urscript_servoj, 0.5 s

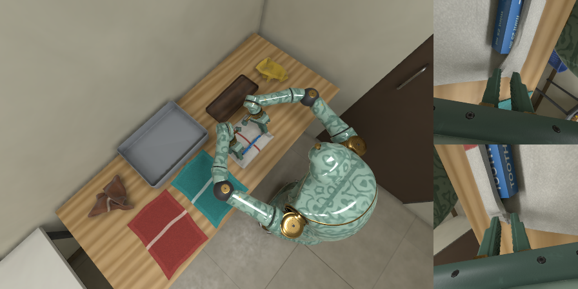R joints 121 17 -97 72 -105 138 -85, 540 -90 40, -57 -1 -82, 82 2 -57, 16. L joints 122 23 -99 77 -106 139 -86, 535 126 43, -58 2 -82, -82 -2 58, 16. Torso joints 90. Base. Camera 379 428 1180, 25 -22 -94, -72 -70 -2
servoj([2.1144, 0.2934, -1.7004, 1.2544, -1.8346, 2.4034, -1.4868]) # right
rq_move(217) # right
servoj([2.1358, 0.3934, -1.7220, 1.3363, -1.8451, 2.4233, -1.4935]) # left
rq_move(218) # left
set_torso([0.090])
set_base([0.000, 0.000, 0.0000])

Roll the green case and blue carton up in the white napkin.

servoj([2.1595, 0.2555, -1.7348, 1.1602, -1.8428, 2.4254, -1.5681]) # right
rq_move(199) # right
servoj([2.1837, 0.3509, -1.7620, 1.2395, -1.8555, 2.4484, -1.5776]) # left
rq_move(198) # left
